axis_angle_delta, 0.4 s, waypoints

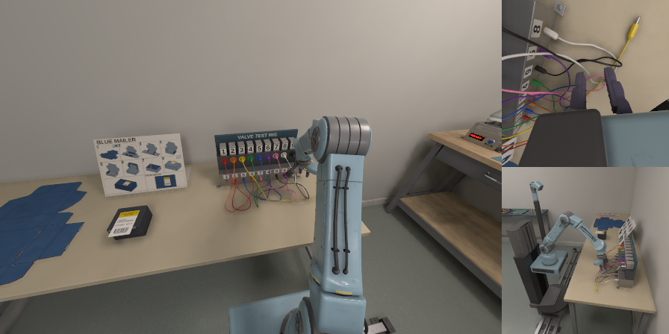R 621 -191 141, 23 -22 -95, -75 -66 -3, 26. Base. Camera 25 170 672, 78 -14 -61, -17 -99 0

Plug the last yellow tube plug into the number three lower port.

position: -3.4 -7.5 -4.7; rotation: 0.09 0.15 -0.99 17.0
base: 0.0 0.0 0.0
